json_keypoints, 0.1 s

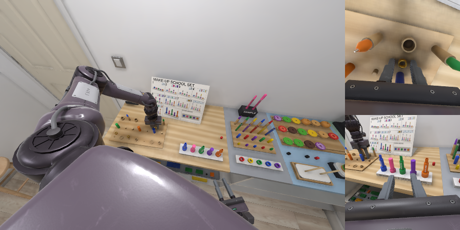R 302 -103 143, 71 67 -22, 69 -73 0, 33. L 415 398 23, -1 -1 -100, 53 -85 1, 33. Base. Head 34 53. Camera 116 42 769, 50 33 -80, 55 -83 0
{"right": {"points": [217.4, -183.3, 169.7, 283.9, -83.4, 143.1, 320.7, -122.3, 143.0]}, "left": {"points": [415.7, 399.5, 142.6, 429.0, 375.6, 22.8, 400.7, 420.2, 22.4]}, "base": [0.0, 0.0, 0.000], "head": [0.587, 0.921]}

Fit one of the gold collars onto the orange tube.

{"right": {"points": [217.2, -183.3, 169.7, 283.7, -83.4, 143.1, 320.5, -122.3, 143.0]}, "left": {"points": [414.6, 399.4, 142.8, 419.9, 389.8, 22.8, 409.2, 406.7, 22.7]}}
